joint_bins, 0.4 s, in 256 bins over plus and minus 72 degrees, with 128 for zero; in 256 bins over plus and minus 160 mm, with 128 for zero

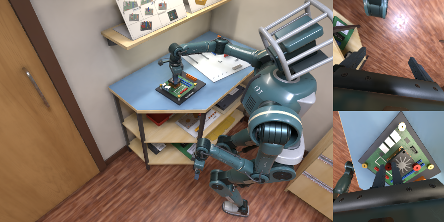R joints 84 30 -75 79 -97 100 14, 542 -166 900, 0 0 -100, 55 -84 -1, 17. L joints -11 -2 1 126 -2 -115 -2, 290 229 670, 0 0 -100, 0 100 0, 110. Torso joints 304. Base. Camera 274 792 1697, 22 -65 -73, -95 -31 -2

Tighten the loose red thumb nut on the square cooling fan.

126 128 131 129 125 130 219 20 128 128 128 128 128 128 128 255 128 128 128 128
